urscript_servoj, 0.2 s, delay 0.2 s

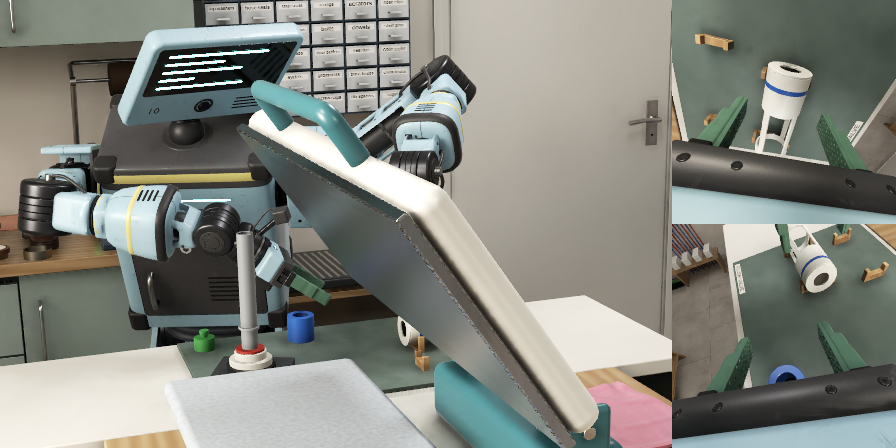R joints 126 -3 -98 83 -59 31 -30, 423 267 97, -15 81 -57, 98 18 0, 74. L joints 7 132 10 103 123 -69 127, 461 444 102, -3 6 -100, -95 -32 1, 81. Torso joints 370. Camera 2248 371 622, -98 -4 -22, -3 100 -3
servoj([2.1922, -0.0581, -1.7037, 1.4477, -1.0273, 0.5422, -0.5196]) # right
rq_move(84) # right
servoj([0.1195, 2.2970, 0.1710, 1.8030, 2.1433, -1.2064, 2.2238]) # left
rq_move(68) # left
set_torso([0.370])

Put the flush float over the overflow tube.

servoj([2.1631, -0.0418, -1.6719, 1.4376, -1.0100, 0.5940, -0.5859]) # right
servoj([0.1186, 2.2971, 0.1719, 1.8025, 2.1439, -1.2058, 2.2253]) # left
